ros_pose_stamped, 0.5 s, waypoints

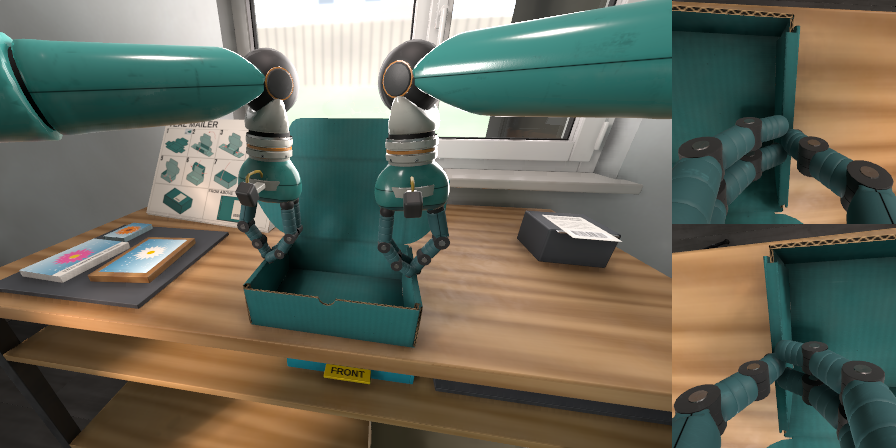R 525 -49 865, 1 -11 -99, 4 99 -11, 0, tips 0 -8 145, 12 2 144, -12 2 145. L 536 167 864, 1 10 -99, 4 99 11, 0, tips 0 7 145, 12 -5 145, -12 -5 145. Base. Head 8 24. Camera 197 13 1067, 91 13 -40, 14 -99 0
right_pose: {position: {x: 0.5246, y: -0.0493, z: 0.8651}, orientation: {x: 0.021, y: 0.998, z: -0.054, w: 0.005}}
right_gripper: {position: 0.0000}
right_thumb: {thumb_x: 0.0000, thumb_y: -0.0077, thumb_z: 0.1455}
right_index: {index_x: 0.0115, index_y: 0.0019, index_z: 0.1445}
right_middle: {middle_x: -0.0115, middle_y: 0.0018, middle_z: 0.1446}
left_pose: {position: {x: 0.5357, y: 0.1666, z: 0.8644}, orientation: {x: 0.022, y: 0.998, z: 0.053, w: 0.004}}
left_gripper: {position: 0.0000}
left_thumb: {thumb_x: 0.0000, thumb_y: 0.0070, thumb_z: 0.1452}
left_index: {index_x: 0.0115, index_y: -0.0050, index_z: 0.1452}
left_middle: {middle_x: -0.0115, middle_y: -0.0048, middle_z: 0.1454}
base: {forward: 0.0000, left: 0.0000, turn_left: 0.000}
head: {pan: 0.141, tilt: 0.418}

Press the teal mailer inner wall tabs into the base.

right_pose: {position: {x: 0.5249, y: -0.0531, z: 0.8493}, orientation: {x: 0.022, y: 0.998, z: -0.058, w: 0.001}}
right_thumb: {thumb_x: 0.0000, thumb_y: 0.0165, thumb_z: 0.1303}
right_index: {index_x: 0.0115, index_y: -0.0152, index_z: 0.1363}
right_middle: {middle_x: -0.0115, middle_y: -0.0142, middle_z: 0.1366}
left_pose: {position: {x: 0.5354, y: 0.1700, z: 0.8513}, orientation: {x: 0.021, y: 0.998, z: 0.056, w: -0.001}}
left_thumb: {thumb_x: 0.0000, thumb_y: -0.0005, thumb_z: 0.1409}
left_index: {index_x: 0.0115, index_y: -0.0021, index_z: 0.1434}
left_middle: {middle_x: -0.0115, middle_y: -0.0019, middle_z: 0.1435}
base: {forward: 0.0001, left: 0.0000, turn_left: 0.000}
head: {pan: 0.138, tilt: 0.417}
